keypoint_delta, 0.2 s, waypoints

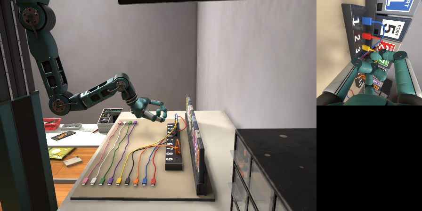R 17 348 998, 87 48 -13, 38 -80 -46, 18, tips 0 28 104, 11 6 140, -10 6 139. Base. Camera 436, -1 27 96, 100 3 0

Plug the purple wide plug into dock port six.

R499490508495505503491518497t500500499i499499501m502499501 B500500500
